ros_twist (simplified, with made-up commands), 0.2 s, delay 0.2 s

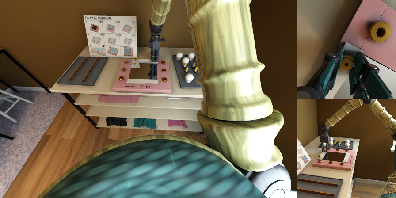R 832 -319 57, 1 0 -100, -99 15 -1, 22. Base. Head -19 52. Camera 121 -25 521, 58 -20 -79, -33 -94 0

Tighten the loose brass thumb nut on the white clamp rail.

twist: {linear: {x: 0.000, y: 0.001, z: 0.002}, angular: {x: 0.00, y: 0.00, z: 0.00}}
gripper: {position: 0.016}
cmd_vel: {linear: {x: 0.000, y: 0.000}, angular: {z: 0.00}}
head: {pan: 0.00, tilt: 0.00}
